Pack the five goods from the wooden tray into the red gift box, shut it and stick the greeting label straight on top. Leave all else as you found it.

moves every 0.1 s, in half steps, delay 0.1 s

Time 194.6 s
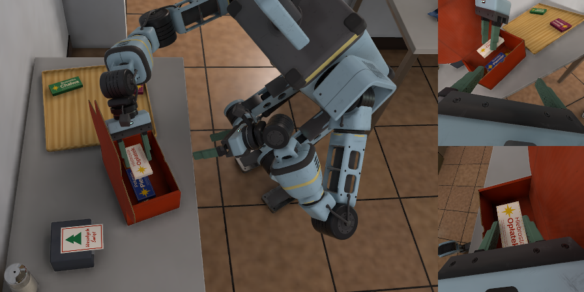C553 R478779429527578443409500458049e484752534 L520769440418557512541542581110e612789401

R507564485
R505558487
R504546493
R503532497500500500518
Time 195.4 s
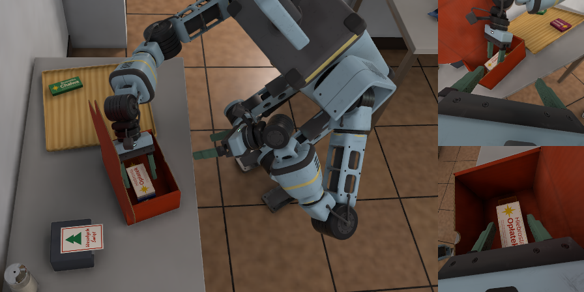C553 R480797426527577443409500458067e487760531 L520769440418557512541542581110e612789401

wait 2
R496478509
R492452519
R484430535
R478422550500504500500
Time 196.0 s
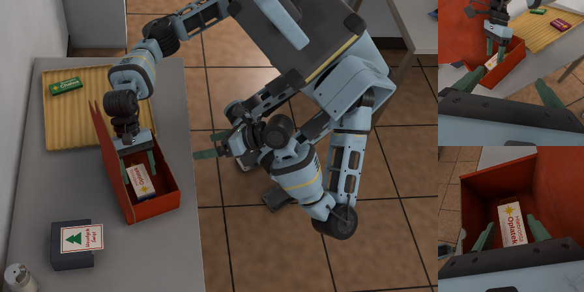C553 R479792428527577442409500458067e485758533 L520769440418557512541542581110e612789401

R474428562500516500500
R477446566500528500500
R480468561500536500500
R484484552500538500497
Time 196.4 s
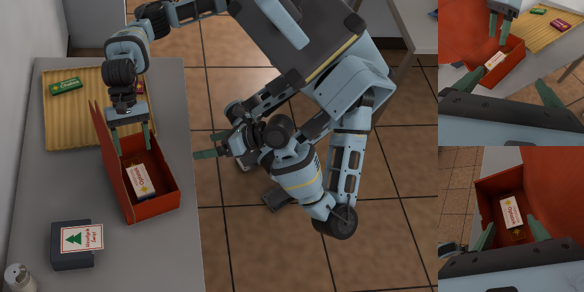C553 R474777440519577440405500469067e477754547 L520769440418557512541542581110e612789401

R487496548500536500500
R489498549500536502500
R489500549498538502500
R491502549498538500500
